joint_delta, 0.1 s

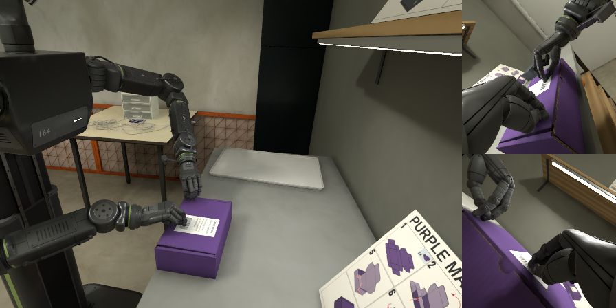R joints -2 25 -43 112 140 25 -122, 453 -20 906, 61 29 -74, 66 32 68, 0, tips 14 41 102, 21 44 106, 6 45 107, -8 34 52, -18 33 47. L joints 70 58 -112 111 -6 2 67, 429 105 909, 17 -35 -92, -39 84 -39, 0, tips 10 -47 96, 17 -36 102, 1 -43 105, -11 -42 102, -23 -44 92. Torso joints 808. Base. Camera 687 -594 1392, -15 90 -40, 98 18 3

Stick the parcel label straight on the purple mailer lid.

R494533512509511491515501t499499500i498495498m499493497r500500500l500500500 L488494503487499502498500t506490495i499509495m503510496r500500500l500500500 T499 B500500500
